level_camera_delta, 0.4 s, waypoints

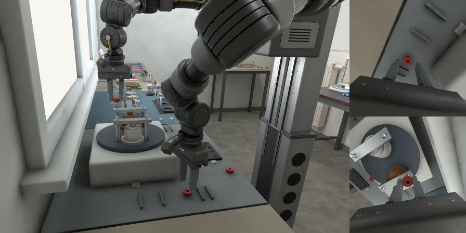R -204 234 855, 0 100 0, -100 0 3, 26. L 53 404 597, 0 100 0, -51 0 86, 42. Base. Camera 454, 1 33 94, 100 -4 0

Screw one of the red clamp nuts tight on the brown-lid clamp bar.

R500504501500500500490 L500500501 B501500500
